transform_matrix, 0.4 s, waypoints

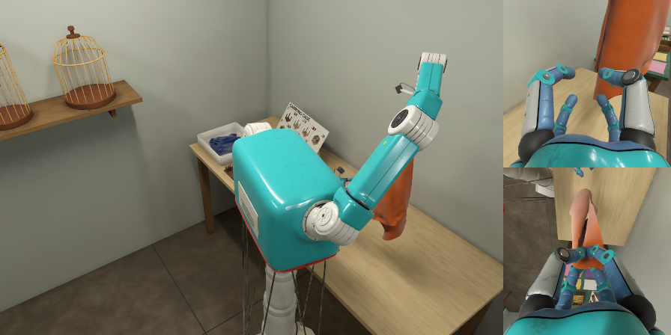R 454 -40 705, 1 0 -100, 91 -42 0, 0, tips 0 -7 123, 6 0 125, 0 6 125, -8 0 124. L 402 95 333, 77 -64 -8, -42 -59 69, 47, tips 0 30 123, 31 0 123, 0 -31 123, -31 0 123. Base. Camera -420 -893 1353, 26 76 -59, 94 -34 -2
right matrix: 0.419 0.908 0.006 0.454 0.908 -0.419 0.004 -0.040 0.006 0.004 -1.000 0.705; gripper: 0.000; thumb: 0.000 -0.007 0.123; index: 0.006 0.000 0.125; middle: 0.000 0.006 0.125; ring: -0.008 0.000 0.124
left matrix: 0.484 -0.422 0.767 0.402 0.496 -0.590 -0.637 0.095 0.721 0.689 -0.076 0.333; gripper: 0.047; thumb: 0.000 0.030 0.123; index: 0.031 0.000 0.123; middle: 0.000 -0.031 0.123; ring: -0.031 0.000 0.123
base: 0.000 0.000 0.000

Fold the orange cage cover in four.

right matrix: 0.382 0.924 0.005 0.458 0.924 -0.382 0.005 -0.039 0.006 0.003 -1.000 0.706; thumb: 0.000 0.015 0.107; index: -0.027 0.000 0.095; middle: 0.000 -0.029 0.096; ring: 0.027 0.000 0.096
left matrix: 0.489 -0.427 0.761 0.404 0.492 -0.586 -0.644 0.093 0.721 0.689 -0.077 0.334; gripper: 0.030; thumb: 0.000 0.024 0.122; index: 0.023 0.000 0.122; middle: 0.000 -0.024 0.122; ring: -0.023 0.000 0.122
